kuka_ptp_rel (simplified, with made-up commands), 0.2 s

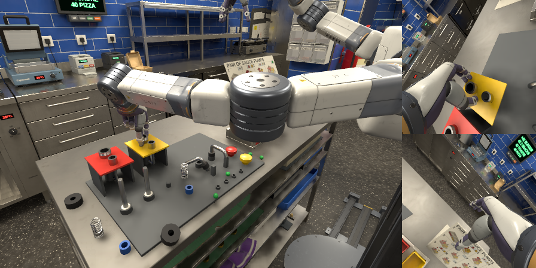R joints 112 25 -69 74 -107 100 -135, 623 -125 444, 0 0 -100, 100 0 0, 96, tips 15 -12 123, 21 106 124, 4 106 125, -13 107 122, -28 104 102. L joints 82 44 -78 44 112 -70 -58, 699 372 107, 0 0 -100, -60 80 0, 47, tips 15 -16 124, 23 -78 125, 6 -78 125, -10 -40 66, -22 -39 60. Torso joints 669. Base. Camera 233 792 421, 46 -77 -45, -86 -51 0

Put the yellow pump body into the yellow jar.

R: PTP_REL {A1 -0.01, A2 -0.09, A3 -0.03, A4 -0.14, A5 -0.03, A6 -0.03, A7 -0.05}
L: PTP_REL {A1 -0.01, A2 -0.12, A3 0.01, A4 -0.27, A5 0.04, A6 -0.06, A7 -0.15}
L: GRIP(47.1)
